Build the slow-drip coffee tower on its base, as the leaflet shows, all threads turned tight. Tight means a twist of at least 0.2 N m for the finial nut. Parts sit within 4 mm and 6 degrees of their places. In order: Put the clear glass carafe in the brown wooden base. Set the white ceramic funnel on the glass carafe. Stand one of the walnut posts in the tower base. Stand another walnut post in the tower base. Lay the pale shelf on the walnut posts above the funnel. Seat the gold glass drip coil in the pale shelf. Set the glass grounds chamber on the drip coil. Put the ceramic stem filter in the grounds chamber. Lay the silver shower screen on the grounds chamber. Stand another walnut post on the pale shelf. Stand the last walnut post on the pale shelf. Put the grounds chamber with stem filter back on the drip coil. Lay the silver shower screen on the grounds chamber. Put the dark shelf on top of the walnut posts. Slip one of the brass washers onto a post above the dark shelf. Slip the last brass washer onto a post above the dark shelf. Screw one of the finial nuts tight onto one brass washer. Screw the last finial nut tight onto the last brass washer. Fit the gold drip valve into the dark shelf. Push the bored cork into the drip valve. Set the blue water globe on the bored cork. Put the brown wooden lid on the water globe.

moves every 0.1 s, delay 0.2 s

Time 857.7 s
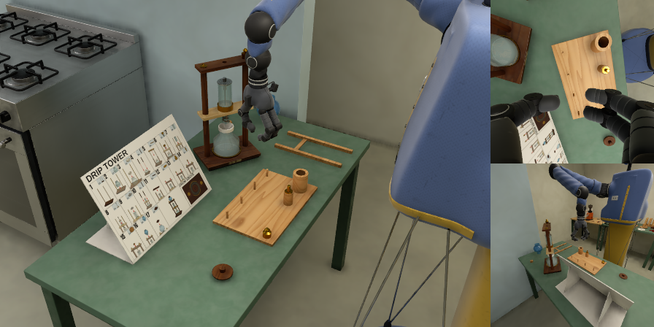C534 R516722614501600501569500427035t500470658i515528660m485528660e578582686

R506534456499482500500
R506534456499482500500
R505534455500483501500
R505533455500484501500
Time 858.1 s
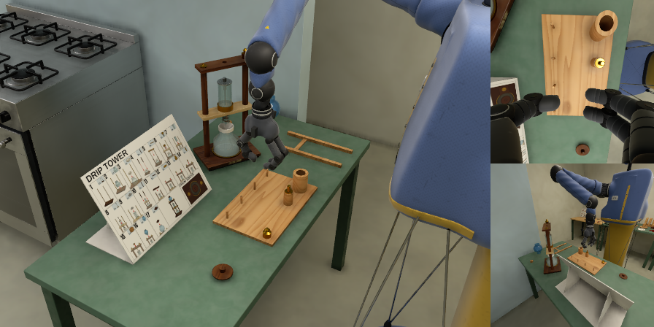C534 R518735598501600501584500446035t500470658i515528660m485528660e562591676

R505533454499485500500e468527468
R504533455499485500500
R504532457500487501500
R504529460500489501500
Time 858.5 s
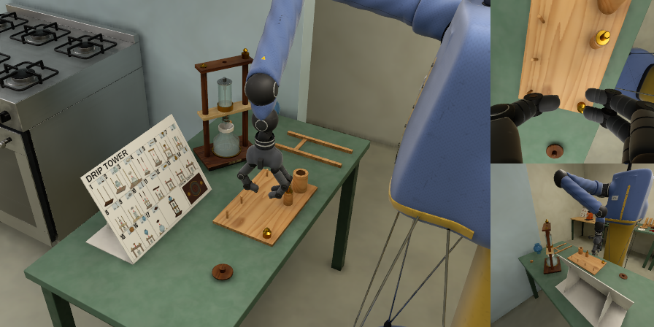C534 R521752577501600500596499470035t500470658i515528660m485528660e547602662

R503524467500491501500
R502519476500494500500
R501512486499497500500
R501505494
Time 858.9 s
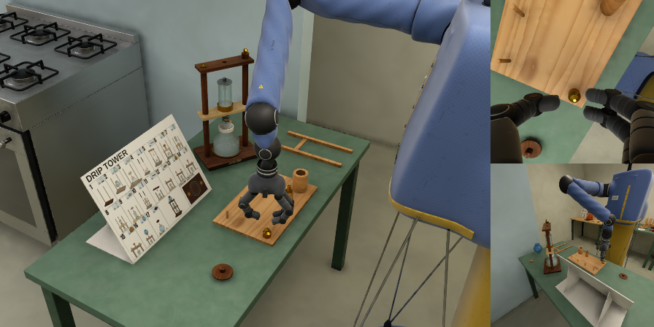C534 R522764562500600501599500486035t500470658i515528660m485528660e536614648

R500500498500499501500
hold
R500499499500500500500
R501501499
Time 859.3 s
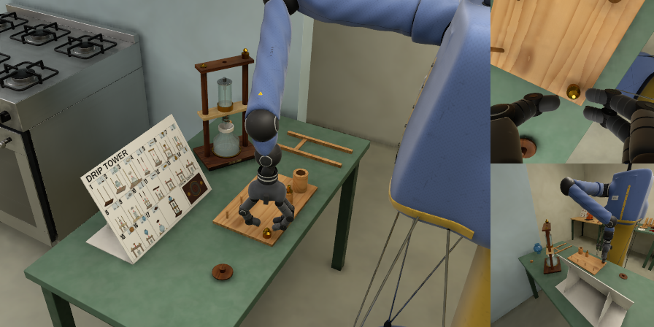C534 R522767559500600500599500488035t500470658i515528660m485528660e534618645

R501505499
R502510499e499507500
R502514499e499510499
R501515498e500514500
